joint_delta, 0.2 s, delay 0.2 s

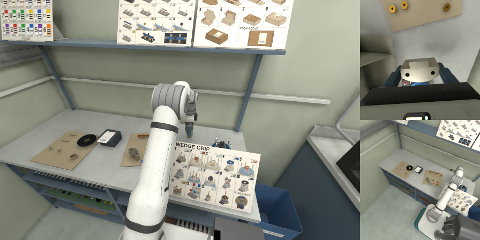R joints 92 41 79 0 61 80, 38 -628 207, 0 1 -100, 15 -99 -1, 84. Torso joints 592. Base. Head -77 36. Camera -57 63 780, 18 -79 -59, -98 -22 0

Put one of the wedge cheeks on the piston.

R606530436495534435490 B500500500
